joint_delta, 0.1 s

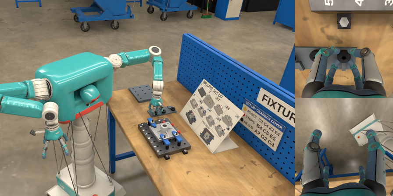R joints 124 101 -124 139 -79 73 133, 289 -360 166, -1 0 -100, -17 98 0, 126, tips 0 -73 123, 72 0 123, 0 72 123, -72 0 123. L joints 51 87 -69 125 -100 69 -20, 341 384 23, 0 0 -100, 32 -95 0, 27, tips 0 21 122, 20 0 123, 0 -20 123, -20 0 123. Torso joints 448. Base. Camera 1200 -866 1079, -51 68 -53, 77 63 6

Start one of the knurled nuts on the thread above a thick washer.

R500501500500500500500500t500500500i500500500m500500500r500500500 L508508507506514509498485t500488494i480500490m500520490r520500490 B500500500
